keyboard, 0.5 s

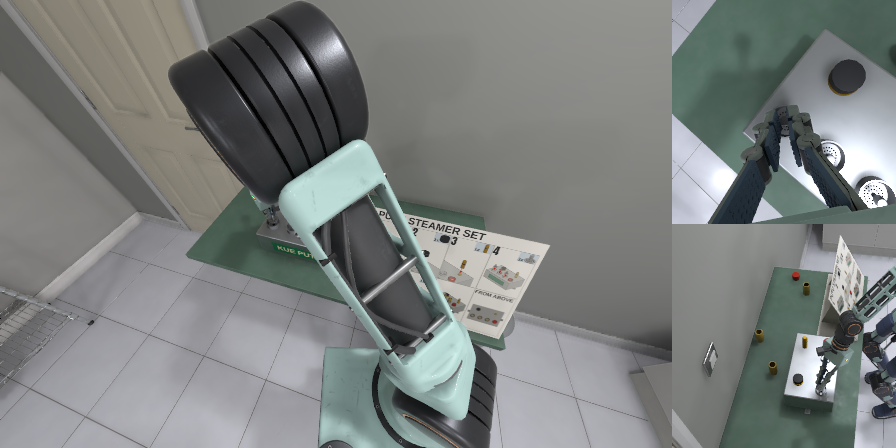R -212 536 507, -26 90 35, 81 0 59, 10. Camera 704, 0 76 65, 100 0 0

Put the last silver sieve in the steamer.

> a3 f3 s2 x10
